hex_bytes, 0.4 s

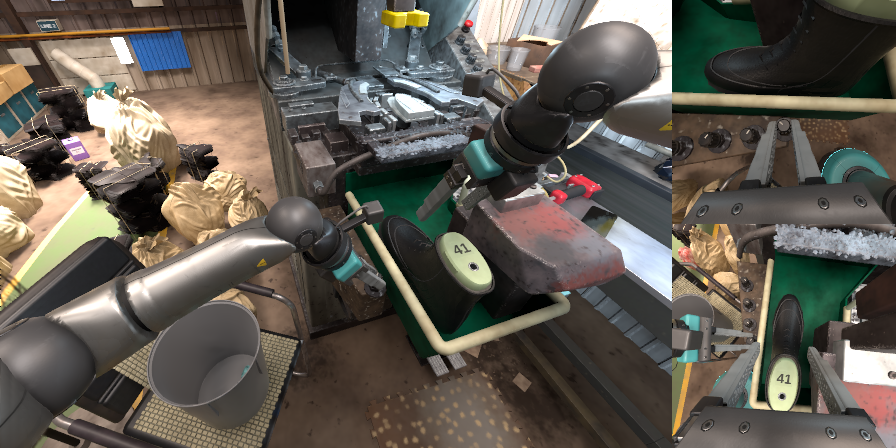R 167 274 336, -14 91 40, 94 0 33, 70. L 69 426 323, 53 81 26, 44 1 -90, 20. Camera 1346, 0 68 74, 100 0 0

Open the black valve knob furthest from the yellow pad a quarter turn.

80080080080080080020C8007F87FE5D8803AFDFEB
